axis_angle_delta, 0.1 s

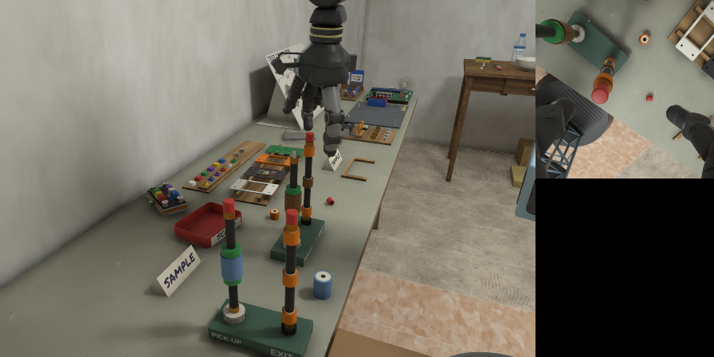R 543 129 228, 4 -2 -100, 75 -66 5, 103, tips 0 -68 176, 30 122 160, 0 58 178, -30 125 157. Camera 180 830 499, 51 -74 -43, -82 -57 0

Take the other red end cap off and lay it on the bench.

position: -0.2 2.5 3.6; rotation: -0.71 -0.44 0.55 0.7; gripper: 8.6; thumb: 0.0 0.8 -0.1; index: 0.0 0.3 -0.3; middle: 0.0 -1.1 0.0; ring: 0.0 0.0 0.0
